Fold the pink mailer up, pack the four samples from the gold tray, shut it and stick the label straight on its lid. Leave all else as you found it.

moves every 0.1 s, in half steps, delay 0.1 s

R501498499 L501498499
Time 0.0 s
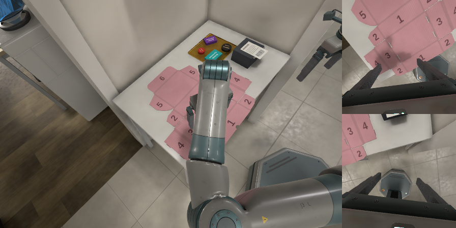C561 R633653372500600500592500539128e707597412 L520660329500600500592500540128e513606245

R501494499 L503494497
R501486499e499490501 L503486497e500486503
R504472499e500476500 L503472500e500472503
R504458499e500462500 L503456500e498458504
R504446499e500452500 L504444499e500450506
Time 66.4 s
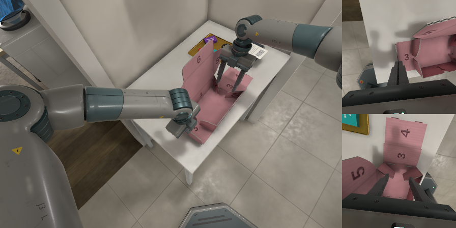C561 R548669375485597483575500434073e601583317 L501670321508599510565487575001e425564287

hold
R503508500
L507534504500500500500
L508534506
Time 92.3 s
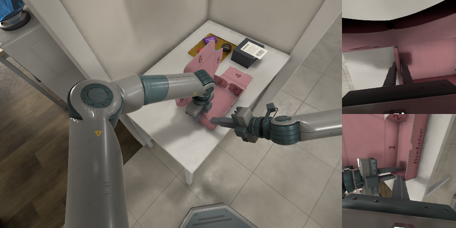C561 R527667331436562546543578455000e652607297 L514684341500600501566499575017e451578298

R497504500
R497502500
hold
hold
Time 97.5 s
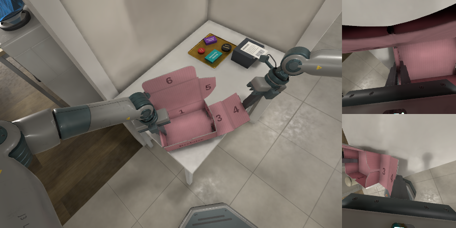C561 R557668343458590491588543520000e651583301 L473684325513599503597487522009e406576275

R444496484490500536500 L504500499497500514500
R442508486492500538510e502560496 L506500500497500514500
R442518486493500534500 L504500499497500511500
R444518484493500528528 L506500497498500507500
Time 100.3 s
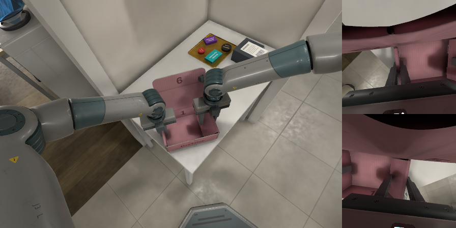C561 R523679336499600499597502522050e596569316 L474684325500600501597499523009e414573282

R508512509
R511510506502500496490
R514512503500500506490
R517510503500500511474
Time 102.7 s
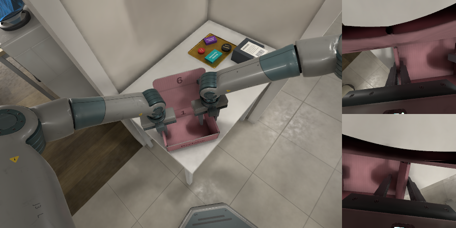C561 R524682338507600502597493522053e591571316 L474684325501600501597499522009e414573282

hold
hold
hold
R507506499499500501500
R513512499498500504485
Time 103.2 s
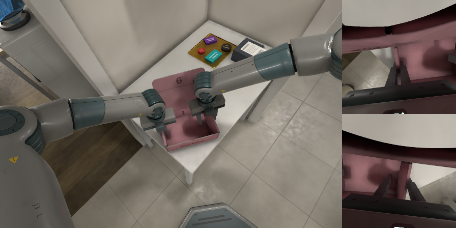C561 R523681338510599503597490522053e587569316 L474684325501600501597499522009e414573281

R517514501498500507500
R517512501497500511480
R516510502497500514500
R511510500497500514490
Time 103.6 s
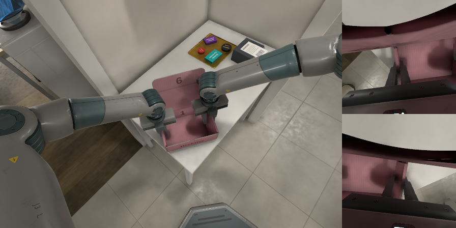C561 R526682338506600501597494522024e592571316 L473684325500600501597500523009e414573281

R510508502498500510490
R508508500500500503491
R506506500500500500492
R504506499501500499493
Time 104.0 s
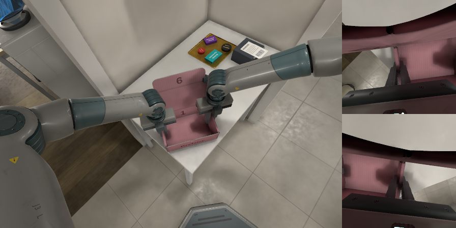C561 R527683338498600500597502523014e598573316 L474684325500600501597499523009e414573282

R504506499501500499494
R501506499501500499495
R501506499500500500495
R501506499500500500495
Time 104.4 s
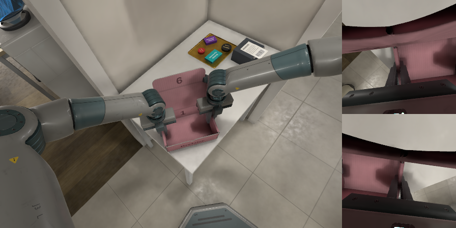C561 R527683338499600500597501523009e598573316 L474684325500600500597500523009e414573282

hold
hold
hold
R500506497499500501507 L503500497499500499525
hold
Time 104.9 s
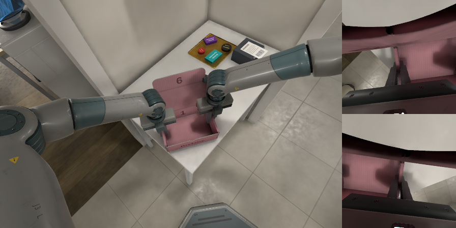C561 R527683338500600500597500523009e598572316 L474684325500600500597500523009e414573282

L501498499
hold
L500474497504496502500
L502430496510488502500
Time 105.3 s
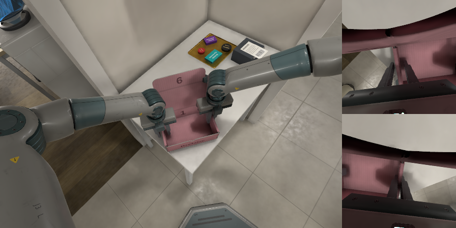C561 R527683338500600500597500523009e598573316 L474684325501600500597499523034e414573282

L507388493514478503497e489420477
L517368486517468503500
R500504497501500501500 L539382471515456505497
L566414457514442503500
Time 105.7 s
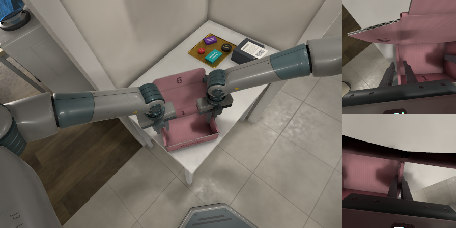C561 R527683338500600500597500523009e598573316 L475668324499600508594498534031e412562278

L589442446513430502497
L604458441514422500500e591452541
L608462440516420499497e605454544
L606470444519422496500e615460543
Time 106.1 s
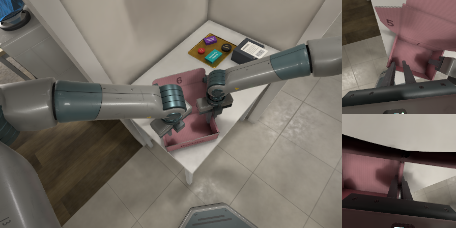C561 R527683338500600500597500523009e598573316 L489655316493599515573495568025e422550281

L602478451526426495497e610486544
L597496469537432493500e606532554
L594512489548438490497e617556557
L592526507560444485500e634564555
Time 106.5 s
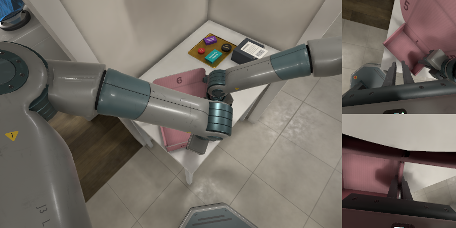C561 R527683338499600500597501523009e598573316 L507651307485595526535480591019e443546289

L590530517566450479497
L587534534569460471500
L579534549569472462497
R500504497500500500500 L555530561558480462500
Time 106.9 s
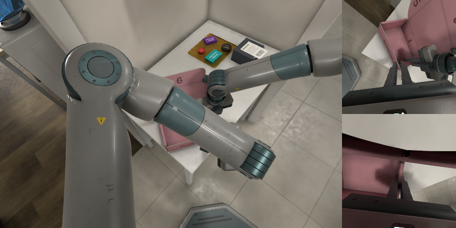C561 R527683338499600500597501523009e598573316 L524656310482581555502444583013e467558298

L526524563543484467497
L506524547525490480500
L498526524512496489497e497532503
L498528507
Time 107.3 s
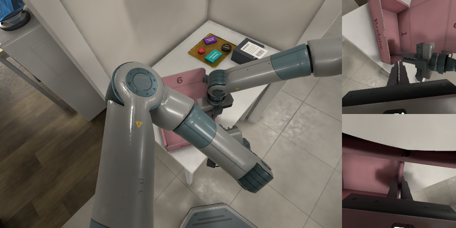C561 R527683338499600500597501523009e598573316 L531662321490565575481424563004e474572301

L499528501
L499522501
hold
R500504497
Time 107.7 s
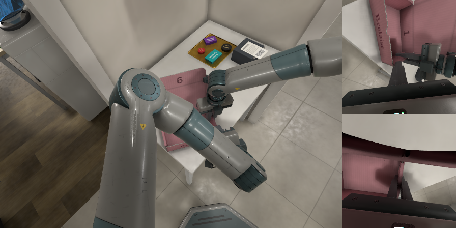C561 R527683338499600500597501523009e598573316 L531666322491564577480423561000e475576301

hold
hold
L499512501
L499520501
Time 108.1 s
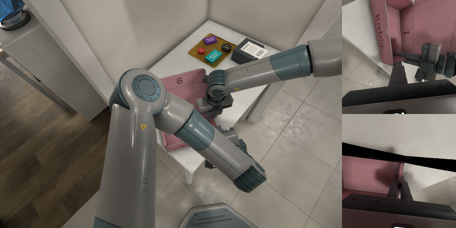C561 R527683338499600500597501523009e598573316 L531666322491563577480423561000e475576301

L497528503
L496534504
L497534506
hold
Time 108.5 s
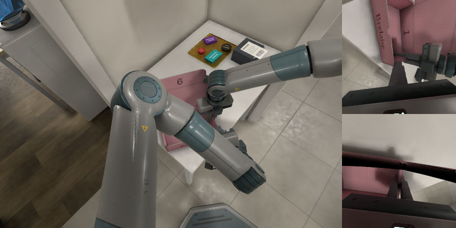C561 R527683338499600500597501523010e598573316 L531667322491562578479422560000e476578301

hold
R500502497500500500510 L496534504
R500502497500500500507
hold
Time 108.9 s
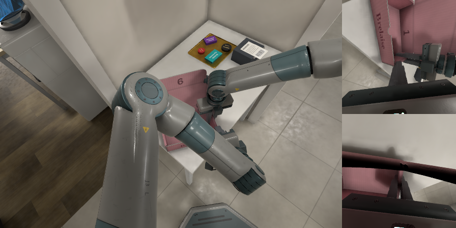C561 R527683338499600500597501523014e598574316 L531667322491561579479422559000e476578301

hold
hold
L496536504
L496538504
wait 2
L496528504490500501500
L496518501
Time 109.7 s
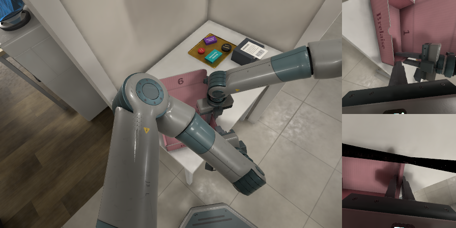C561 R527684338499600500597501523017e598574316 L531667322491561579479421558000e476578301

L496510501
L494504500
L497504500
hold
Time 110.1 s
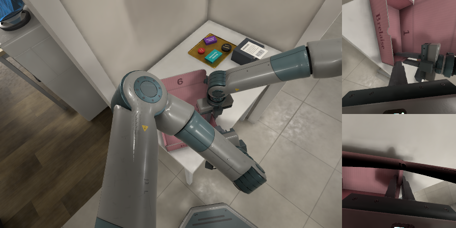C561 R527684338499600500597501523017e598574316 L531667322490563577480423560000e475577301

hold
hold
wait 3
R499502499
Re494498500
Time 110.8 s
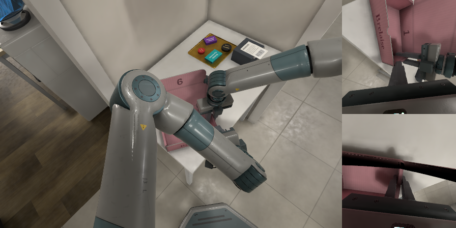C561 R527684338499600500597501523017e598573316 L531667322490563577480423561000e475577301

hold
hold
hold
R500502500500500500518 L499494499
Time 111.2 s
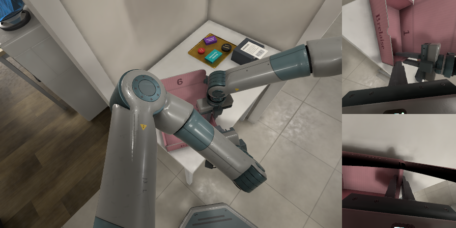C561 R527684338499600500597501523017e597572316 L531667322490563577480423561000e475577301

R500498500 L499482493497500503500
R500478497 L497470473490504510500e500458497
R500446497 L490460452478510518500
R502412496 L468458437458516528500
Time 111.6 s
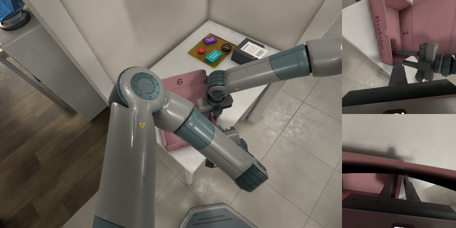C561 R527683339499600500597501523035e598572316 L531664321490565575482424563000e475574301

R506390497 L444458435441520536500
R532396508 L422458447431528535500
R565414516 L413460461430538528500
R595440526e581466481 L406462476434546518500
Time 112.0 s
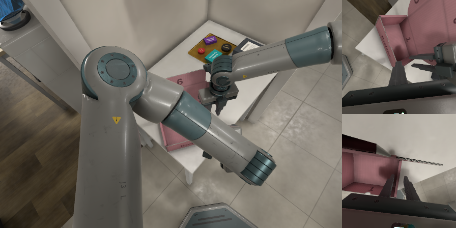C561 R529666339499600500597501523035e602562314 L523657310483582554504446584000e466557298

R611458527500500500516 L400466484440548510510
R619474531506500500500 L386470492453542503509
R619484531508500500518 L373474499466532499517
R605490527510500499500 L364480504477524496500e345506420
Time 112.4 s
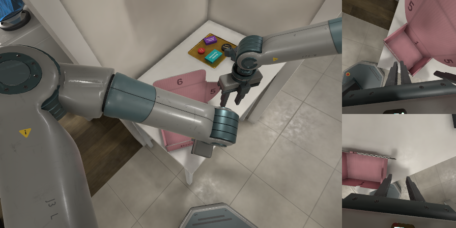C561 R545658343499600501597501523051e620556310 L507652307486595528530478593010e438548288

R581494519508500500500 L360482508486518497511e357508412
R548496510 L357484511490514495500e368514407
L355486513493514496509e377520401
R504498502501500499500 L355484513493514496500e390524400
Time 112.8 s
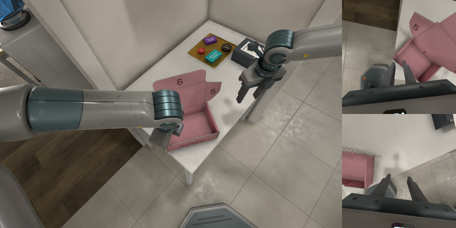C561 R564656348498600506597501523060e634556305 L480648309492598515544490589026e411550272

L360486511493512496505e405526405
L379486509493510496500e427524420
L406490506494508497500
L446492504497506500500
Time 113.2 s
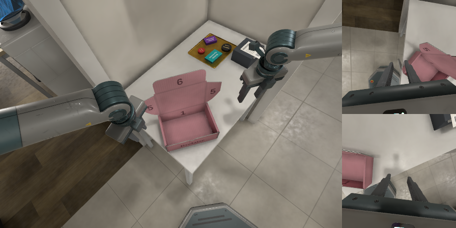C561 R564656349498600507597500523060e634556305 L455645311497599511550492586040e392554254

L477496502
hold
L501498499
hold
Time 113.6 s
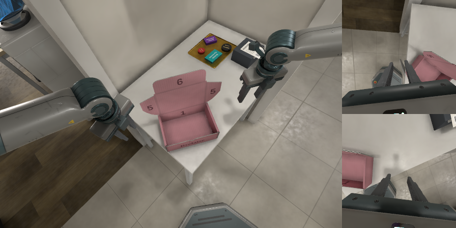C561 R564656349498600507597500523060e634556305 L447644312498599510553493585040e388555249

hold
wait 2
R503496497
hold
hold
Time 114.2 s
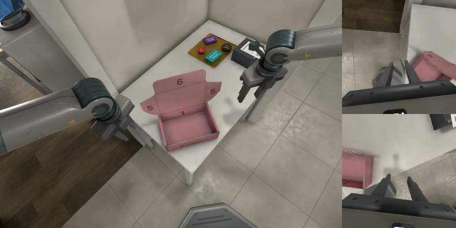C561 R564656349498600507597500523060e634556305 L448644312497599510553493585040e389555250

hold
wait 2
R502498496 B500499501
B501498502
R502498493 L500498497 B501497502
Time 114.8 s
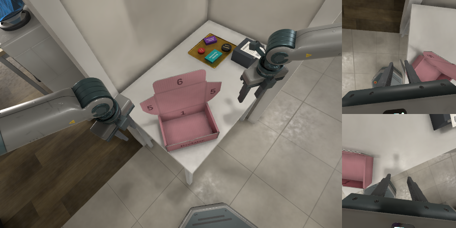C561 R564656349498600507597500523060e634555305 L447645312497599510553493585040e389555250

R502500493500502500500 L500498500500502500500 B501497503
R502500493 L499498499 B501496503
R502498490 L499498499500502500500 B502495504
R502498490500502500500 L499498499500502500500 B502495505
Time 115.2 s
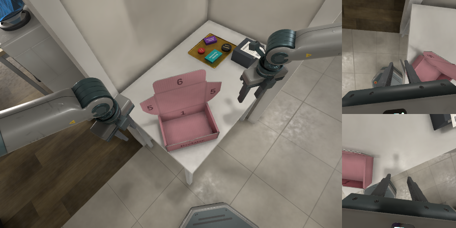C561 R564656349498600507597500523060e634555307 L448644312498599510553493585040e389555249

R503498489 B503494505
R502498487500504500500 L499498499500502500500 B503493506
R502498487e497494500 L499498499500504500500 B503493507
R503500486500504500500 L499498499 B503492507
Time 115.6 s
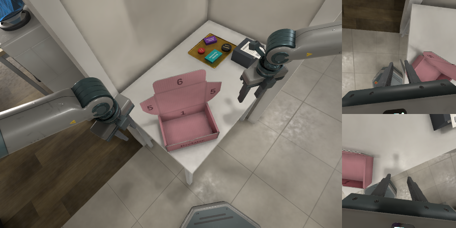C561 R564656349498600507597500523060e636555309 L447645312498599510552493585040e390556248

R501498483 L497498497500504500500 B503491507
R503500483500504500500 L499498499500504500500 B503491508
R503498483 L499498499501504501500 B504491508
R502498482500504500500 L497498500501504501500 B504490509
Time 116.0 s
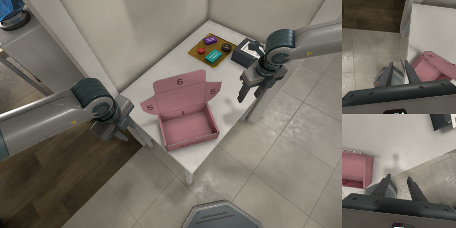C561 R564656349499600507597500523060e636554313 L447645312498600510552493585040e392556246

R501498480500504500500 L496498498500504500500 B504489510
R503500480500506500500 L496498498500504500500 B505488510
R505498479 L497496497500506500500 B505488510
R505498479500504500500 L497498500 B505488511
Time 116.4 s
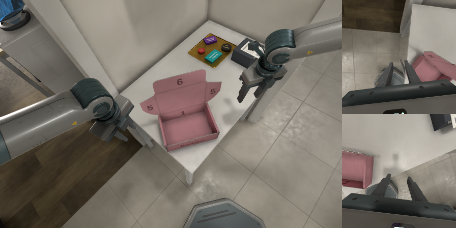C561 R564656349499600507597500523060e638553318 L447645312498599510552493585040e394556243

R502498479500506500500 L497498500500506500500 B505487511
R501498477500506500500 L496498498 B505486511
R502498476500506500500 L496498498500506500500 B505486512
R504498475499506501500 L496498498500506500500 B505486513
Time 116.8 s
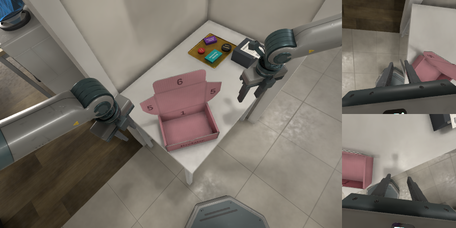C561 R564656349499600507597500523060e639552323 L448645312498599510552493585040e397557241

R502498473499506501500 L496498498500506500500 B506486513
R502498476500506500500e496494498 L494498500500506500500 B506485513
R502500476500506500500e493492498 L496498501500506500500 B506485513
R504500475500506500500 L494498500500506500500 B506485513
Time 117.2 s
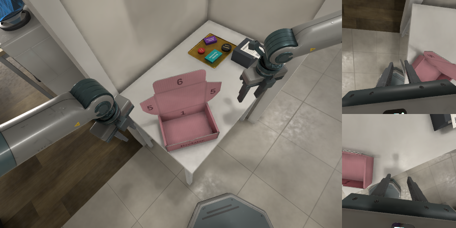C561 R564656349498600507597500523060e640551330 L447645312498599510552493585040e401557238

R504498472500506500500 L496496498501506501500 B506485513
R504498472500506500500 L496498498501506501500 B506484514
R504498472500506500500 L496498498500506500500 B506484514
R504498472500506500500 L494498500500506500500 B507484514
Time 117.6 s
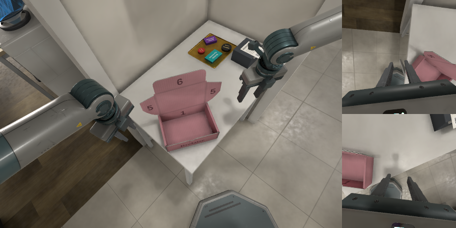C561 R563656349498600507597500524060e640550337 L447645311497599510552493585040e405558235

R502498473500506500500 L494498500500506500500 B507484514
R502500473500506500500 L494498500500508500500 B507484514
R502500473500508500500 L496498498500508500500 B506484514
R504498472 L496498498500506500500 B506484514
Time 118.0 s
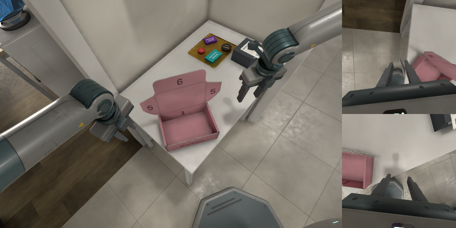C561 R563656349498600507597500524060e640549345 L447645312498599510552493585040e409558232

R504498472500506500500 L496498498500506500500 B506483514
R504498472500506500500 L496498501500506500500 B506483514
R505500473499508501500 L496498501500506500500 B506484514
R505498473499508501500e490494498 L496498501500506500500 B507485514
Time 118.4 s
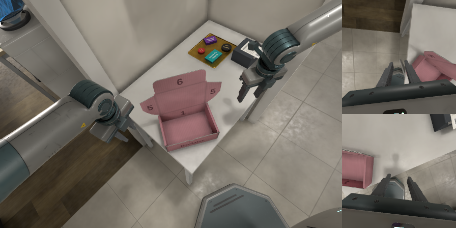C561 R564656349498600507597500524060e639548353 L448645311498599510552493585040e413559229

R502498473500506500500 L493498498500506500500 B507484514
R501498475500506500500 L494498500501508501500 B506484514
R502500473500506500500 L496498498 B506485513
R505498473500506500500 L499496499500506500500 B506485513
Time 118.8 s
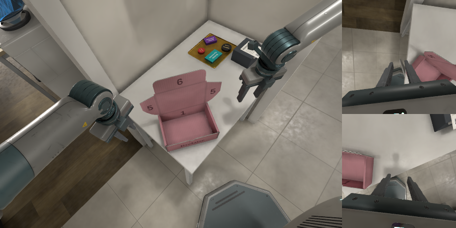C561 R563656349498600507597500524060e637547360 L447645311498599510551493585040e418559227

R504498475500506500500 L496498498500506500500 B506485513
R504498475500506500500 L496498501500506500500 B506485513
R502498476500506500500 L497498500500506500500 B506486512
R504498477500506500500 L497498500500506500500 B505486512
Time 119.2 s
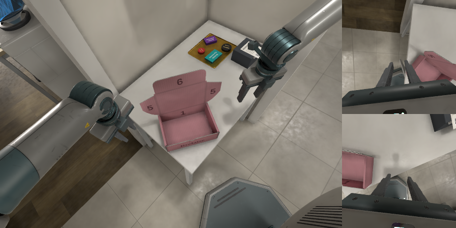C561 R563656349498600507597500524060e634546368 L447645311498599510551493586040e422560225

R504500477500506500500 L496498498500506500500 B505487512
R505498476 L496498498500506500500 B505487512
R504498477500504500500 L497498500500506500500 B505487511
R502500479499504501500 L497498500e501494504 B505488510
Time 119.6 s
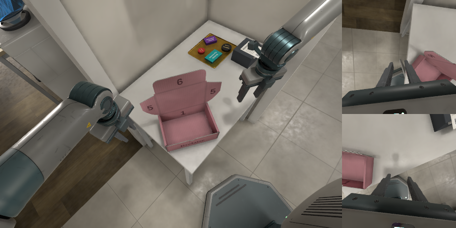C561 R563656349498600507597500524060e631546374 L447644311498599510551493585040e426560224

R503500480499506501500 L497496500501504501500 B505488510
R503500480 L497496500501504501500 B504489510
R505498482500504500500 L497498500500504500500 B504489510
R505498482500504500500 L499498499500504500500 B504490509
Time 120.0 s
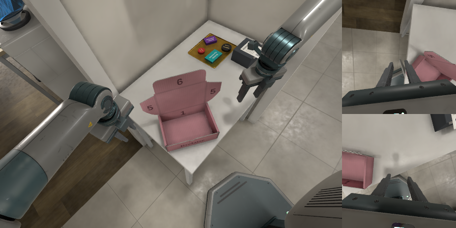C561 R563656349498600507597500524060e629545379 L447645311498599510551492586040e430559223

R502498484500504500500 L499498499500504500500 B504491508
R502498484500504500500e489494497 L499498499500504500500 B503491507
R502498484500504500500 L497498500500504500500 B503492507
R503498486 B503492507
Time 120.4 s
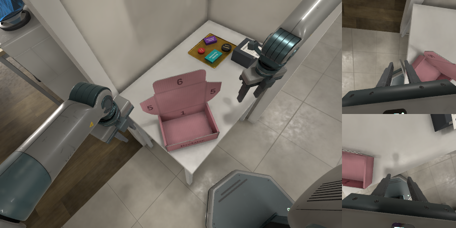C561 R563656349498600507597500525060e626545383 L447644311498599510551492586040e433560222

R505500487500502500500 L500498500500504500500 B503493506
R503500489500502500500 L500498500 B502494506
R505500490 L500498500 B502495505
R502498490500502500500 B502495504
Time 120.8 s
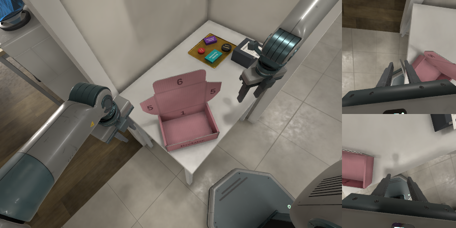C561 R563656349498600507597500525060e624544386 L447645311498599510552492585040e435560222

R503498492500502500500 L500498497500502500500 B502495503
R502498493 B501496503
R503498494500502500500 B501497503
L501496499
